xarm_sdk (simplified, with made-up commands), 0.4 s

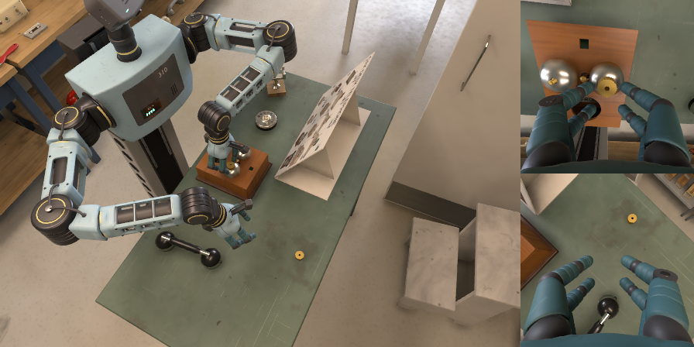R 546 -137 1004, 24 35 -91, 83 -56 0, 36, tips 19 -26 131, 19 26 131, -19 26 131, -19 -27 131. L 346 9 974, 0 0 -100, 25 -97 0, 34, tips 19 25 131, 19 -25 131, -19 -24 131, -19 24 131. Base. Camera 877 -399 1953, -36 39 -85, 78 62 -5
right.set_servo_cartesian([546.5, -136.5, 1004.3, -179.9, -24.8, 55.7])
right.set_gripper_position(278)
right.move_thumb(18.7, -26.4, 130.9)
right.move_index(18.6, 26.3, 130.8)
right.move_middle(-18.6, 26.3, 131.2)
right.move_ring(-18.6, -26.6, 130.8)
left.set_servo_cartesian([345.7, 9.2, 974.4, 179.8, 0.1, 14.8])
left.set_gripper_position(255)
left.move_thumb(18.8, 24.8, 130.7)
left.move_index(18.6, -24.9, 131.3)
left.move_middle(-18.6, -24.2, 130.9)
left.move_ring(-18.6, 24.2, 130.9)
base.move(0.0, 0.0, 0.0)

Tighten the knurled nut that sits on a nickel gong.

right.set_servo_cartesian([546.5, -136.3, 1004.3, -179.9, -24.7, 55.7])
right.set_gripper_position(276)
right.move_thumb(18.7, -26.6, 130.8)
right.move_index(18.6, 26.2, 130.9)
right.move_middle(-18.6, 26.7, 131.2)
right.move_ring(-18.6, -27.0, 130.9)
left.set_servo_cartesian([360.1, -3.8, 974.7, 179.9, 0.1, 79.5])
left.set_gripper_position(252)
left.move_thumb(18.8, 24.6, 130.7)
left.move_index(18.6, -24.6, 131.2)
left.move_middle(-18.6, -24.5, 130.9)
left.move_ring(-18.6, 24.5, 130.9)
base.move(-0.1, 0.1, 0.0)
